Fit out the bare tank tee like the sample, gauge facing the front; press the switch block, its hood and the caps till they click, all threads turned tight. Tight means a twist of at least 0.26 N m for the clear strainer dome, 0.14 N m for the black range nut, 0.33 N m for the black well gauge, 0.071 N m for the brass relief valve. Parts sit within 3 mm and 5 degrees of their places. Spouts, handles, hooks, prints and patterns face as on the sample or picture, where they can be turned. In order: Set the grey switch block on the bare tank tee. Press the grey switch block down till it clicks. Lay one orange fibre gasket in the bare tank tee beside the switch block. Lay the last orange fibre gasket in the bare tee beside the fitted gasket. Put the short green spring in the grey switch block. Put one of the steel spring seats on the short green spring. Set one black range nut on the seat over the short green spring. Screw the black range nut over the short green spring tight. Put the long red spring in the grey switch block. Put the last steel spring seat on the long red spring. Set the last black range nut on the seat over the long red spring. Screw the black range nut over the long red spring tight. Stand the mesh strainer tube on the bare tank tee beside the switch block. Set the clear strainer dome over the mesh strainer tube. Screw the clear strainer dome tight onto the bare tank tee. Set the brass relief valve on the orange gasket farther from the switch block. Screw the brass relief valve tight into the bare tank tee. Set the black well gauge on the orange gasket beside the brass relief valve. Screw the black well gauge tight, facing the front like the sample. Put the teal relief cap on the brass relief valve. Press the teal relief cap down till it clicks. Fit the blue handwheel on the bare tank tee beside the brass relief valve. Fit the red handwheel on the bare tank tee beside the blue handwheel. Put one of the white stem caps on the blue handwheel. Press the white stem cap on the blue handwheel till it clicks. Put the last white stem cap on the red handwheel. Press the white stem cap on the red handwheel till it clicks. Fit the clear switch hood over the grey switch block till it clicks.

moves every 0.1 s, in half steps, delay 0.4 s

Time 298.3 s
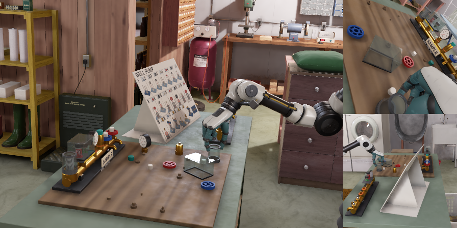C516 R546636611500600499411500454023t516520624i515573626m506543574r490540565l478539559e643609617

R504402506500498500500m500500497r500500497l500500498
R510416536500484500500
R516442569501472498500i503478494m500500497r500501497l500501498
R521470594501464498500
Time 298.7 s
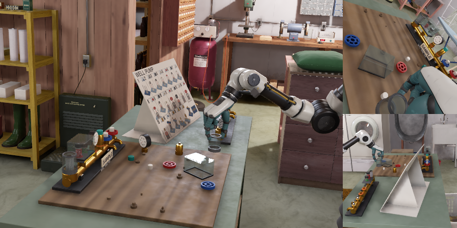C516 R546623611500600499411500454021t516521624i515571625m506543569r490540561l479540556e640608618

R525490606500462500500
R525498606499462502500m500501498r500501499l500501498
R525498606500464500500
R523496606500464500500
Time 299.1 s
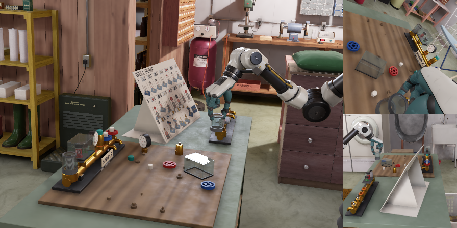C516 R548608620500600500418500443021t515521624i515571625m506543566r490541558l479540553e636601629

R524498604500464500500m500501499r499501499
R524498604500464500500
R523500601500466500500
R519500583502470501500
